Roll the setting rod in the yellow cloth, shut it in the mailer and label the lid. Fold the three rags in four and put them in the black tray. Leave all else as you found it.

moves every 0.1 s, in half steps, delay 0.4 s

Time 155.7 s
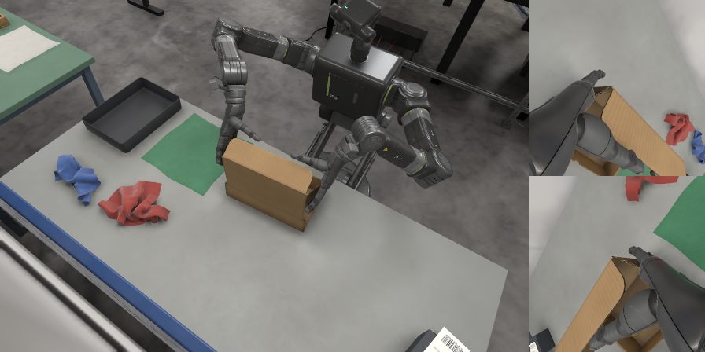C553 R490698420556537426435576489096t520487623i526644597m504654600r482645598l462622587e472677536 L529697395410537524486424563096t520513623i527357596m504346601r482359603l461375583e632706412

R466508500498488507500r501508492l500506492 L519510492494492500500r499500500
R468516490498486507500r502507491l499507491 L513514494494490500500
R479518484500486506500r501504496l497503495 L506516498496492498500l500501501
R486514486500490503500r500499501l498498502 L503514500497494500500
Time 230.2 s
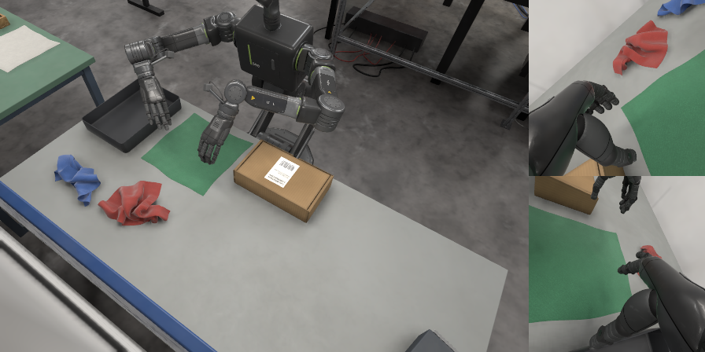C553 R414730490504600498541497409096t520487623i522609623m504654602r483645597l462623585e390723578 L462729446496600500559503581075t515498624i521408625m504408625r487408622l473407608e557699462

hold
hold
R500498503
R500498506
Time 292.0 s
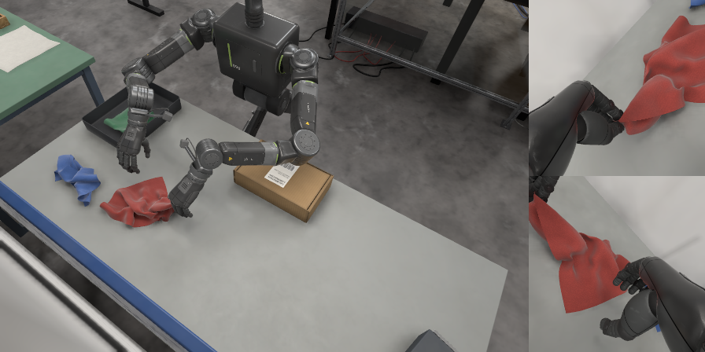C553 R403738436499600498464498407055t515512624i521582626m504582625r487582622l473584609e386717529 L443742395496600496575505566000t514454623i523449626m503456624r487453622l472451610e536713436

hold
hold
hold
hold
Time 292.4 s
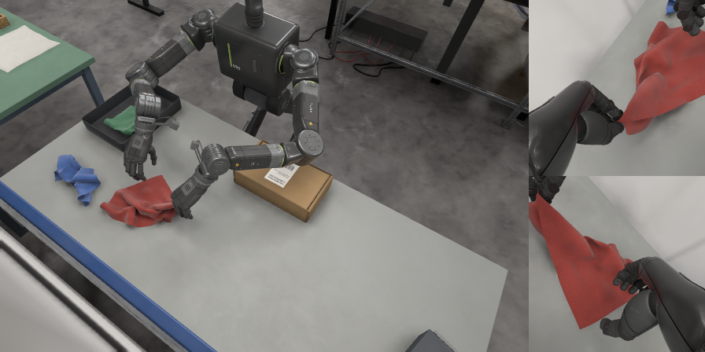C553 R408741431500600499463499407055t515512624i521582626m504582625r487582622l473584609e390719525 L445742395495600498585505552000t514454623i523449626m503456624r487453622l472451610e539713436

hold
R498496504 L498498504
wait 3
R504506502500498500500t500503500i500497500m500498500r500498500l500498500
R507514502500494500500t500505500i500498500m500499500
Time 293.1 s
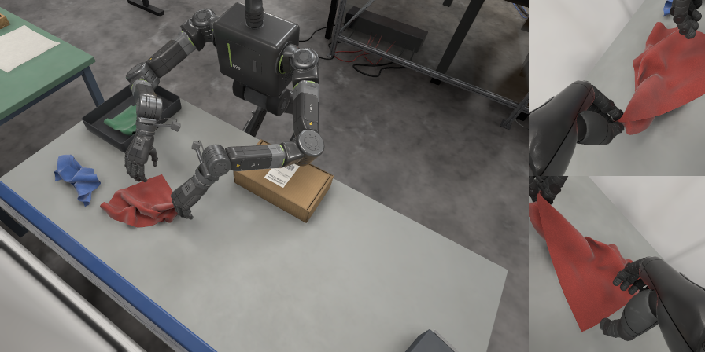C553 R409742431499600499463498407055t515512624i521582626m504582625r487582622l473584609e390719525 L445742395495600498585505552000t514454623i523449626m503456624r487453622l472451610e539713436

R511526504500490500500t500502500m500498500
R511530504498488501500t500504500i500498500m500498500
R509536505500488500500t500499500i500499500m500499500
R507536505500488500500
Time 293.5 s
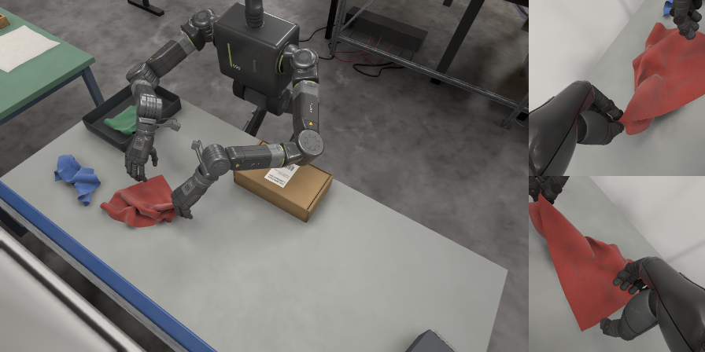C553 R409743431500600499464499407053t515513624i521581626m504581625r487581622l473583609e390719525 L445742395495600498585505552000t514454623i523449626m503456624r487453622l472451610e539713436

R504536505500490500500
R503536503500494500500
R501528502
R501520502
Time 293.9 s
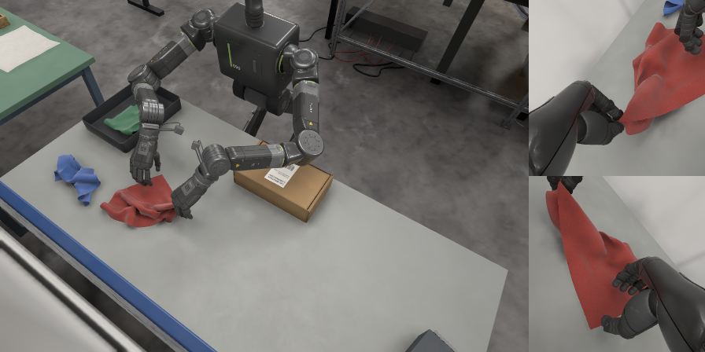C553 R411749432499600499472499404049t515515624i521579626m504579626r487580622l473582609e390723527 L445742395495600498585505552000t514454623i523449626m503456624r487453622l472451610e539713436

R500508500
R500502503
R500500503
hold
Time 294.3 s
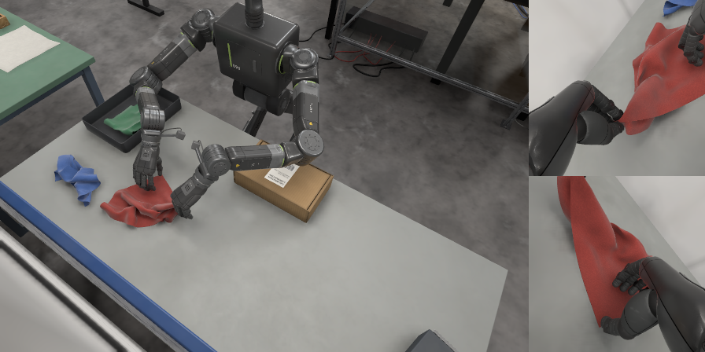C553 R411757432499600499476499403050t515514624i521579626m504580626r487580622l473582609e391726529 L445742395495600498585505552000t514454623i523449626m503456624r487453622l472451610e539713436

Rt500503501i500497500m500497500r500497500l500497500
Rt500505501i500495500m500495500r500495500l500495500
Rt500505500i500494500m500495500r500495500l500495500
Rt500505500i500494500m500495500r500495500l500495500
Rt500505500i500494500m500495500r500495500l500495500
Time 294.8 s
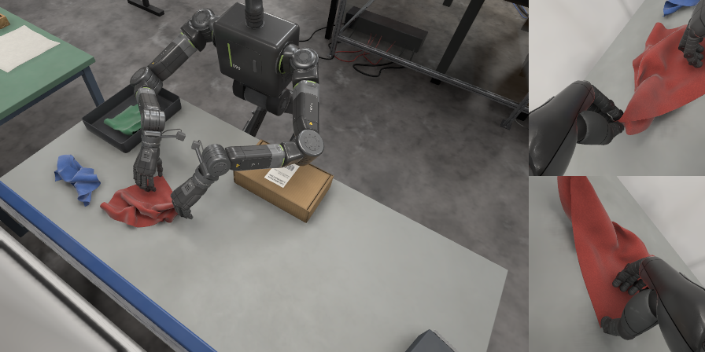C553 R411757432499600499476499403050t515514624i521579626m504579626r487580622l473582609e391727529 L445742395495600498585505552000t514454623i523449626m503456624r487453622l472451610e539713436

Rt500505500i500494500m500495500r500495500l500495500
Rt500505500i500494500m500495500r500495500l500495500
Rt500506500i500494500m500494500r500495500l500495500
Rt500506500i500494500m500495500r500495500l500495500
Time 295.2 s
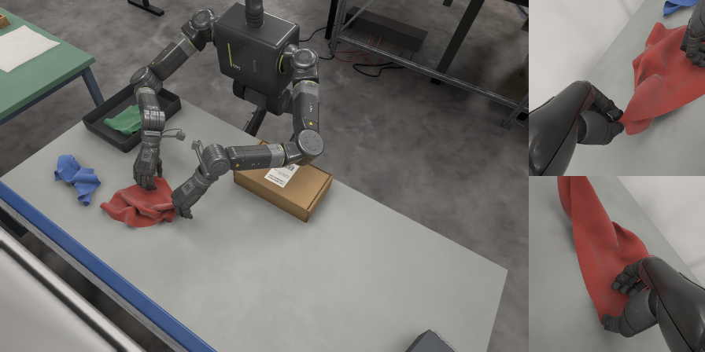C553 R411757432499600499476499403040t515518625i521572626m504573626r487574622l473576609e391727529 L445742395495600498585505552000t514454623i523449626m503456624r487453622l472451610e539713436

Rt500506500i500494500m500494500r500495500l500495500
Rt501507500i500493500m500494500r500495500l500495500
Rt501507500i500493500m500494500r500495500l500495500
Rt501507500i500493500m500494500r500495500l500495500
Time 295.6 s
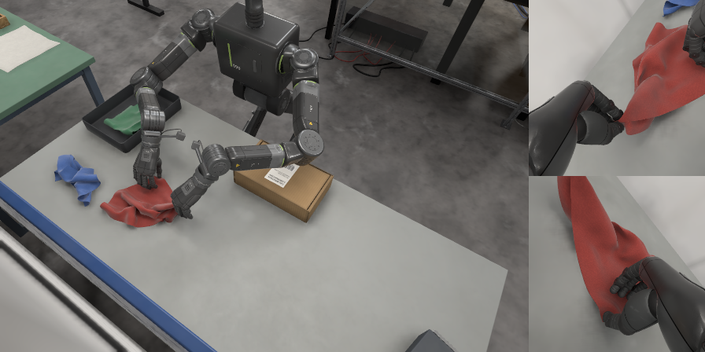C553 R411757432499600499476499403028t514523625i521565626m504567626r487568622l473570609e391727529 L445742395495600498585505552000t514454623i523449626m503456624r487453622l472451610e539713436

Rt500507500i500493500m500494500r500495500l500495500
Rt500507499i500493499m500494499r500495500l500495500
Rt500507499i500493498m500494499r500495500l500495500
Rt500506500m500494500r500495500l500495500
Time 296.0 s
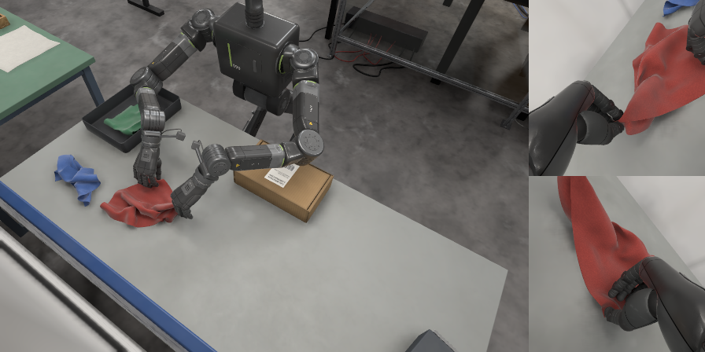C553 R411757432499600499476499403013t515530625i521557626m504560626r487562622l473564609e391727529 L445742395495600498585505552000t514454623i523449626m503456624r487453622l472451610e539713436

Ri500496499r500495500l500495500
Rt500501500m500495500r500495500l500495500
Rt501510497i499494498m500497498r500493500l500494500
Rt502523491i498487495m501493496
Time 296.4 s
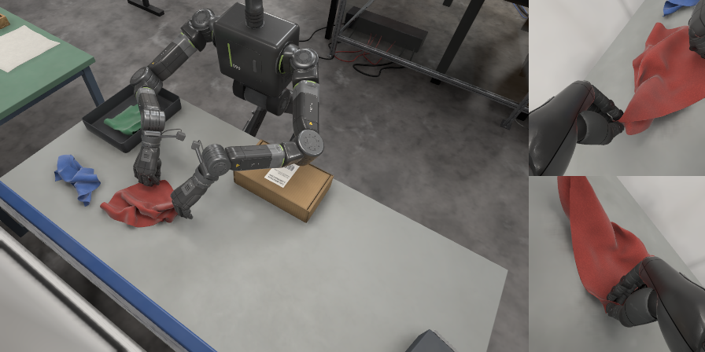C553 R411757432499600499476499403001t515536625i521551626m504553625r487556622l473558609e391727529 L445742395495600498585505552000t514454623i523449626m503456624r487453622l472451610e539713436

Rt504534485i498482492m501491495
Rt504536482i498480490m501490495
Ri499480491
hold
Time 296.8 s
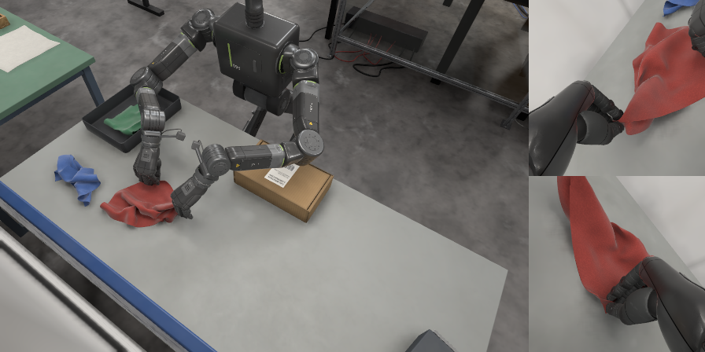C553 R411757432499600499476499403000t515536625i521551626m504550626r487549622l473551609e391727529 L445742395495600498585505552000t514454623i523449626m503456624r487453622l472451610e539713436

hold
Rt504534483
hold
hold
hold
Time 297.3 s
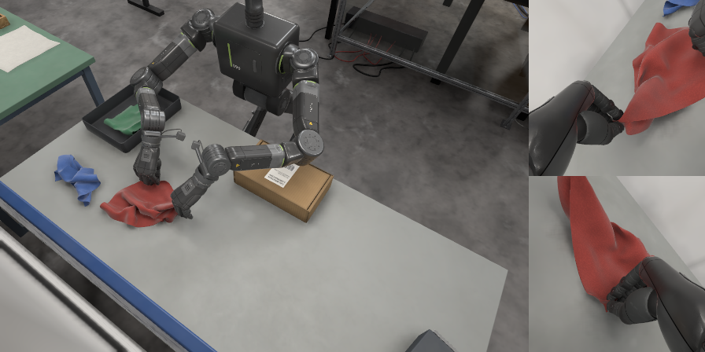C553 R411757432499600499476499403000t515539625i521550626m503549625r487547622l473549609e391727529 L445742395495600498585505552000t514454623i523449626m503456624r487453622l472451610e539713436

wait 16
R500496503
R500492503
R500484503
R500478503e493486498
R500476503
R501478502
R501482502
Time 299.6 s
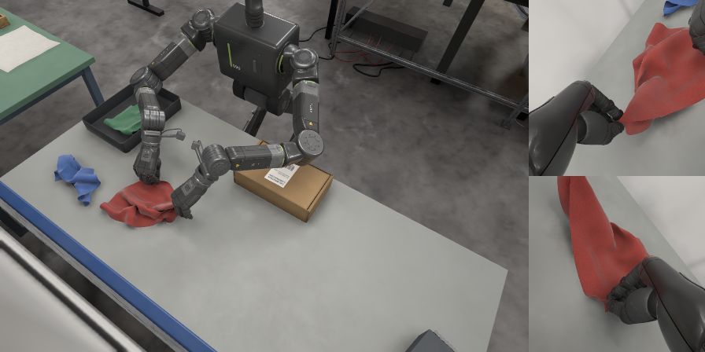C553 R411757432499600499476499403000t515539625i521551626m503549625r487546622l473549609e391727529 L445742395495600498585505552000t514454623i523449626m503456624r487453622l472451610e539713436

R501486502
hold
hold
R500498503
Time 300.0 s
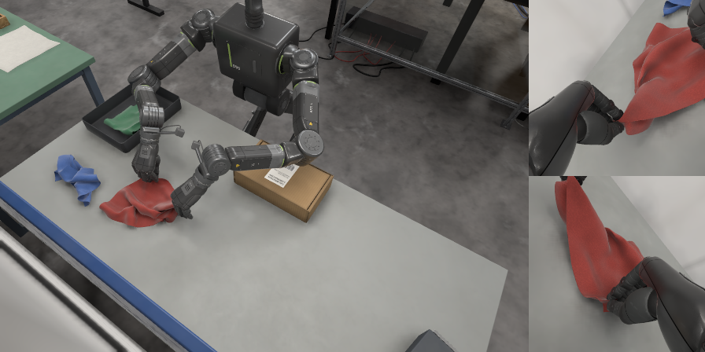C553 R411752432499600499476499403000t515539624i521550626m503549625r487546622l473549609e390724528 L445742395495600498585505552000t514454623i523449626m503456624r487453622l472451610e539713436

hold
hold
R495484504497496500500 L498488507
R491470508497494500500 L495478509
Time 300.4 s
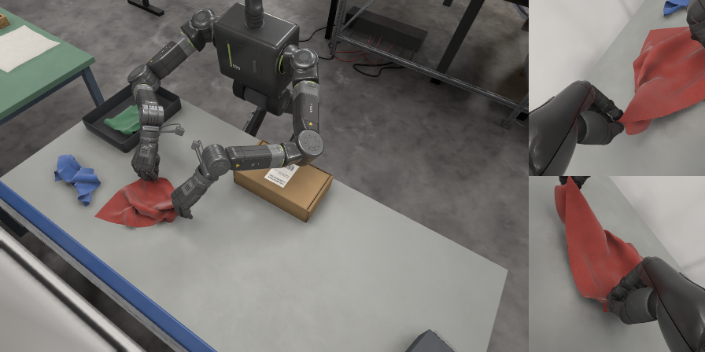C553 R411751432499600499476499403000t515539624i521550626m503549625r487546622l473549609e390724528 L445742395495600498585505552000t514454623i523449626m503456624r487453622l472451610e539713436

R483454511497490500500 L492466515498500501500
R480444514497488500500 L491458518
R478434514496488501500 L490452519497500503500
R480434514497488500500 L490452519
R480434514497486500500 L491450518
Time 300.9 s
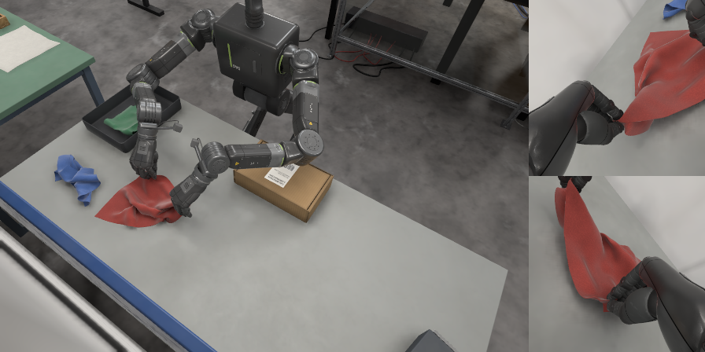C553 R410748432500600498479497402000t515539624i521550626m503549625r487546622l473549609e389723529 L444739396495600498585505552000t514454623i523449626m503456624r487453622l472451610e538712436

R483436514497486500500 L491448518498502501500
R485436513496488501500 L494448518e495472497
R488434510497488500500 L495446519500500503500
R489432509497490500500 L497444518
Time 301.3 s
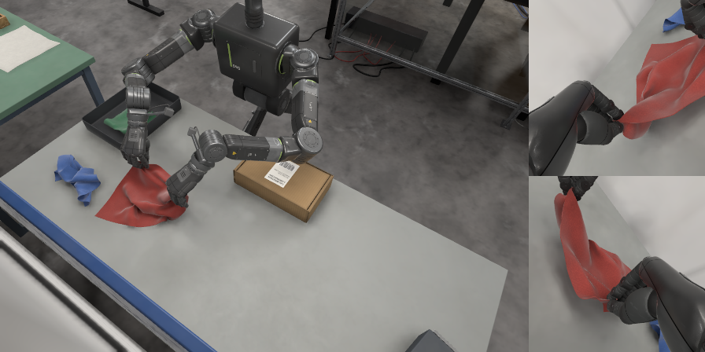C553 R406735435500600495488495401000t515539624i521550626m503549625r487546622l473549609e385718530 L442730399494600496585507552000t514454623i523449626m503456624r487453622l472451610e537709435

R489434512497492500500 L497444518500500503500
R489434512497492500500 L500442518498500501500
R491434511497492500500e494462500 L500442518498500501500
R493434511497492500500 L498438520498500501500
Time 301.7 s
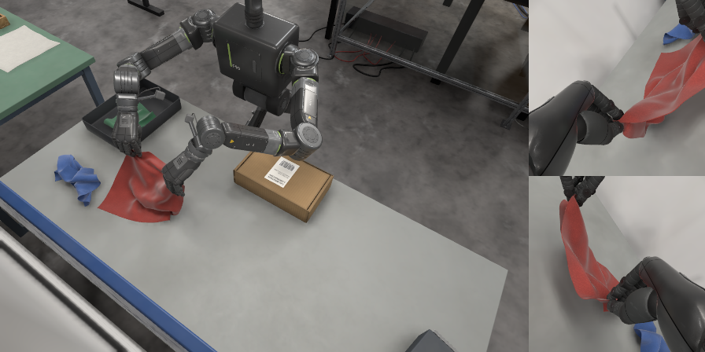C553 R403722437500600493497493400000t515539624i521550626m503549625r487547622l473549609e383712531 L441720403492600496585509551000t514454623i523449626m503456624r487453622l472451610e536704435

R492434512497494500500 L501438520498500501500
R492432512497494500500 L501438520500500503500
R495434512496494501500 L503436519500500503500
R496434511496492501500m502492495 L503436519498500501500
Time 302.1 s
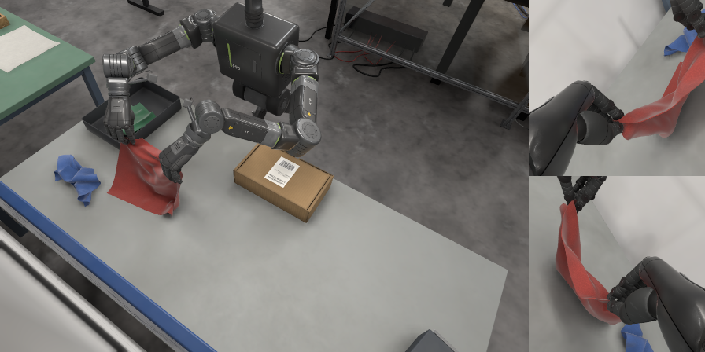C553 R400708438501600491503491400000t515539624i521550626m503548625r487547622l473549609e381705531 L440708406491599495585510551000t514454623i523449626m503456624r487453622l472451610e534699434

R496432511497492500500 L504432520498500501500
R499432511497492500500 L504432520498500501500
R499434511497494500500 L505432519
R501446510498494501500 L506444516498500501500
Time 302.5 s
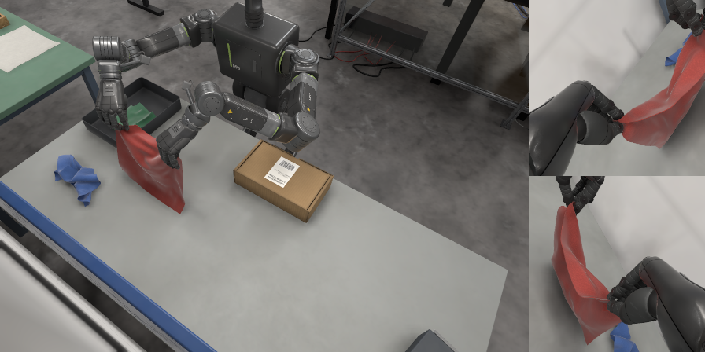C553 R399695440501599488507488401000t515539624i521550626m503548625r487547622l473549609e381697530 L440695410490599494585512551000t514454623i523449626m503456624r487453622l472451610e532693434

R501458507498496501500 L505458512
R503478503 L502478509
L501490504
hold
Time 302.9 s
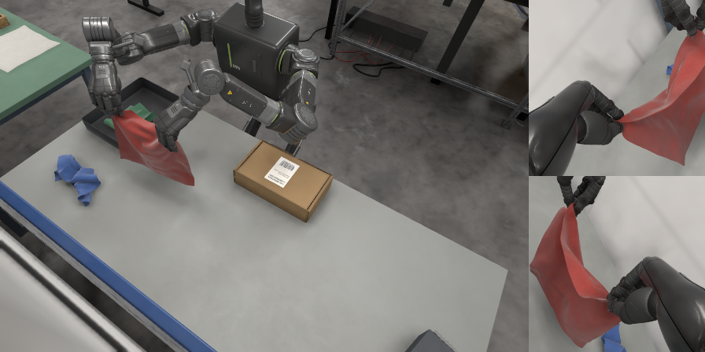C553 R398682442502599487512487402000t515540624i521550626m504549625r487547622l473549609e382690529 L441682413489599493585513551000t514454623i523449626m503456624r487453622l472451610e529685435

hold
hold
hold
hold
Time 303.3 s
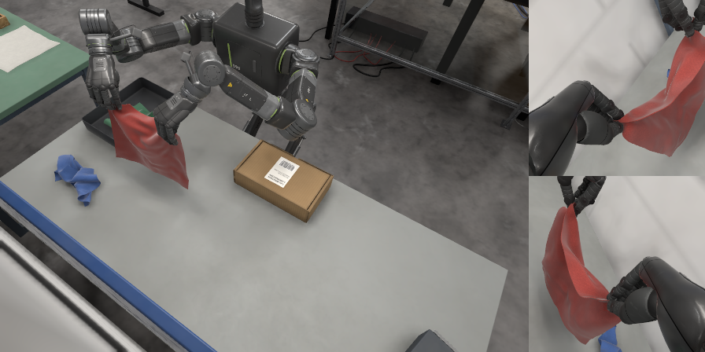C553 R398678442502599486514486402000t515540624i521550626m504549625r487547622l473549609e383686528 L441678414489599493585513551000t514454623i523449626m503456624r487453622l472451610e528682436

hold
hold
hold
hold
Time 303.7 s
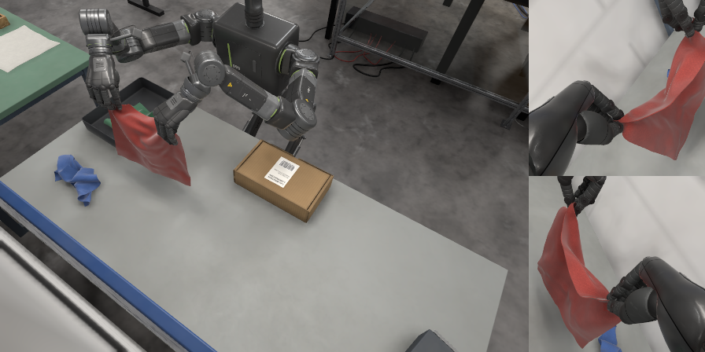C553 R398678442502599486514486402000t515540624i521550626m504549625r487547622l473549609e383686528 L441678414489599493585513551000t514454623i523449626m503456624r487453622l472451610e528682436

hold
hold
hold
hold
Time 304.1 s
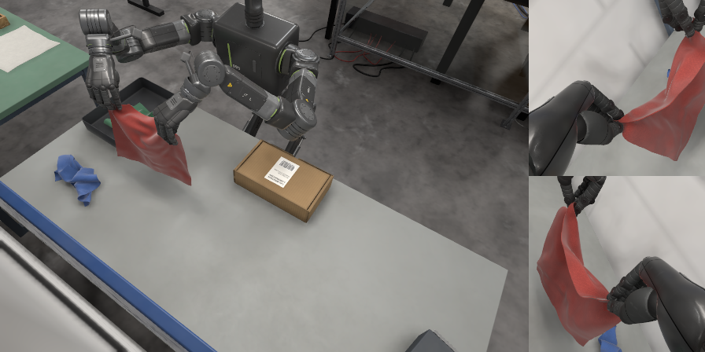C553 R398678442502599486514486402000t515540624i521550626m504549625r487547622l473549609e383686528 L441678414489599493585513551000t514454623i523449626m503456624r487453622l472451610e528682436

hold
hold
hold
hold
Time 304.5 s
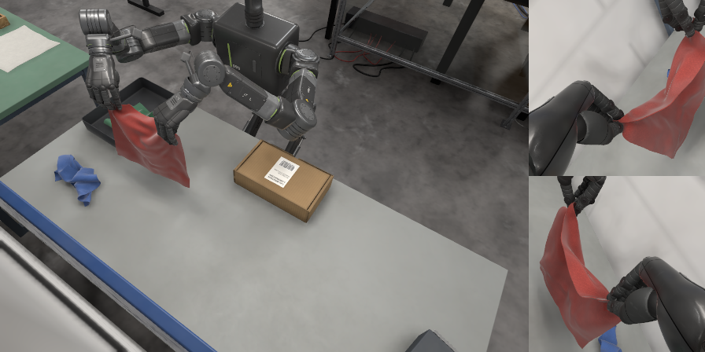C553 R398678442502599486514486402000t515540624i521550626m504549625r487547622l473549609e383686528 L441678414489599493585513551000t514454623i523449626m503456624r487453622l472451610e528682436

hold
hold
hold
hold
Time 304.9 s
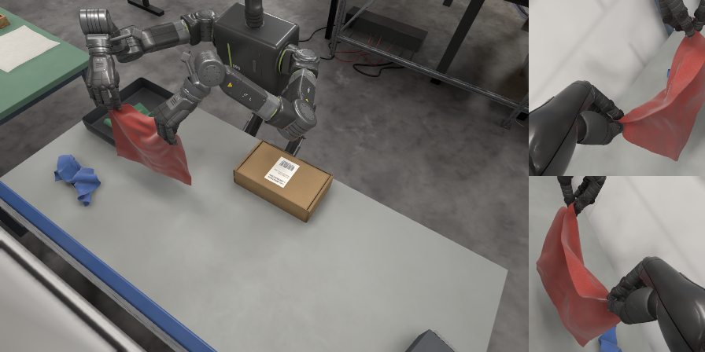C553 R398678442502599486514486402000t515540624i521550626m504549625r487547622l473549609e383686528 L441678414489599493585513551000t514454623i523449626m503456624r487453622l472451610e528682436

hold
hold
hold
hold
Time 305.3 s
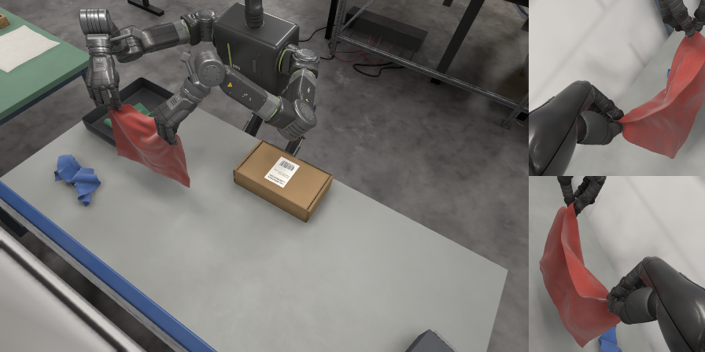C553 R398678442502599486514486402000t515540624i521550626m504549625r487547622l473549609e383686528 L441678414489599493585513551000t514454623i523449626m503456624r487453622l472451610e528682436

hold
hold
hold
hold
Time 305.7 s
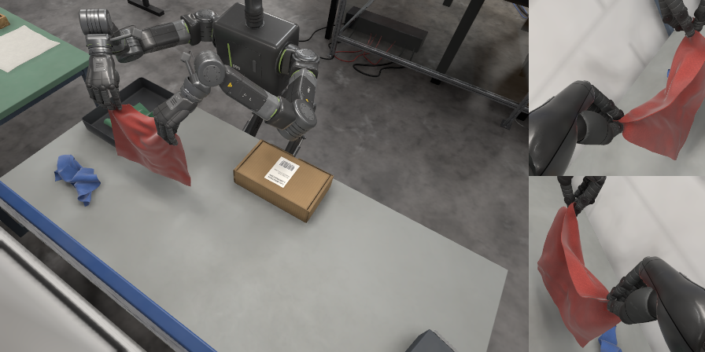C553 R398678442502599486514486402000t515540624i521550626m504549625r487547622l473549609e383686528 L441678414489599493585513551000t514454623i523449626m503456624r487453622l472451610e528682436

R507498515 L509498514e512496498
R516500528 L516500528500498500500
R522504544503500500500 L525500542500496500500
R527506553e482512525 L530502551502496499500
R528512555503500500500e480514530 L532508554503496497500
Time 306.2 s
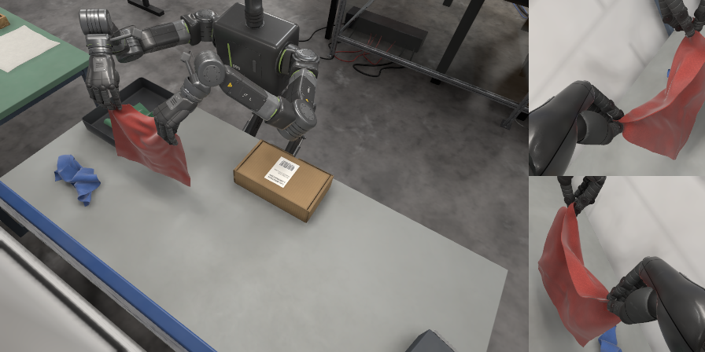C553 R398678442502599486514486402000t515540624i521550626m504549625r487547622l473549609e383686528 L441678414489599493585513551000t514454623i523449626m503456624r487453622l472451610e528682436

R528516552503500500500 L530512551503494497500
R526522549504500499500 L529516546502494496500
R526524546504498499500 L529516544502496496500
R524524545504498499500 L528518542503496497500
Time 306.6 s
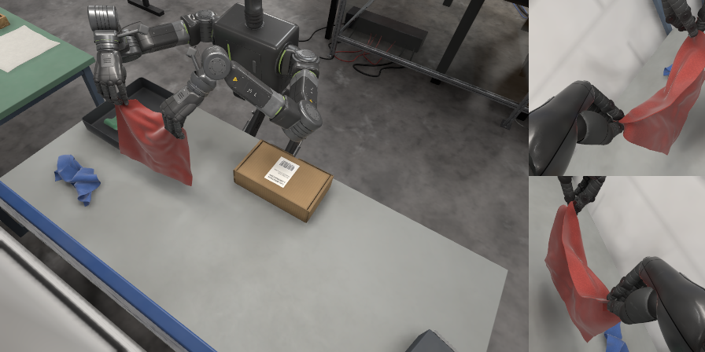C553 R402679450501599487514487402000t515540624i521550626m504549625r487547622l473549609e380689532 L445679422489599493584513553000t514454623i523449626m503456624r487453622l472451610e533682435

R525524542504500502500 L526520541503496497500
R526528541506500500500 L526524541503496495500
R525534539508500501500 L525526539505498493500
R524542538510500499500 L524534538506500492500
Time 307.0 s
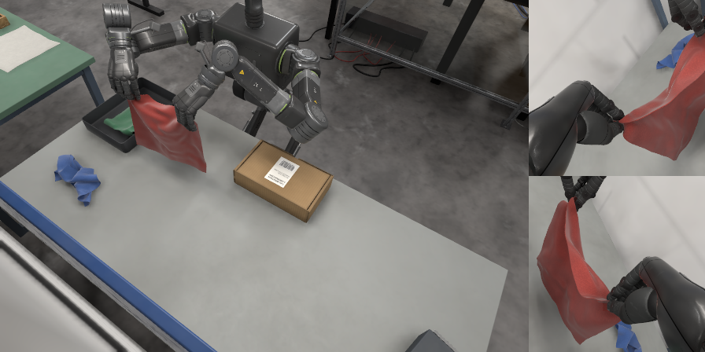C553 R408684461501599489514489402000t515540624i521550626m504549625r487547622l473549609e376693538 L451682431491599494582511556000t514454623i523449626m503456624r487453622l472451610e537684435

R523546533511500501500 L524540532506500492500
R516544523510500502500 L516542523506500492500
R508540509508500501500 L508536509505500493500
R495536491506500500500 L495532491503500495500
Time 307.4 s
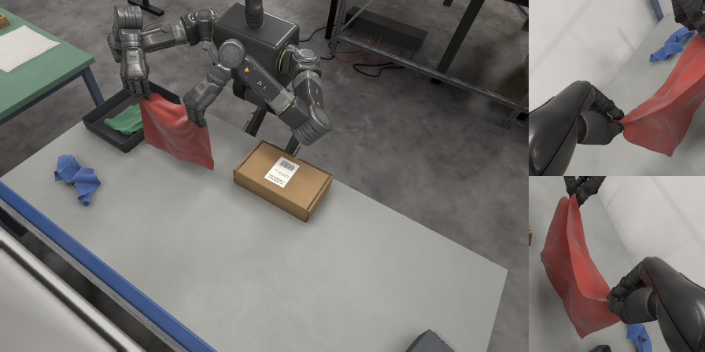C553 R412690469501600493514493401000t515540624i521550626m504549625r487547622l473549609e374697542 L457687440494600496581507559000t514454623i523449626m503456624r487453622l472451610e540686434

R484532474506500500500 L482528476503500495500
R475528461 L471526462
R469528453504500502500 L466524453502500496500
R465528449504500502500 L466522447
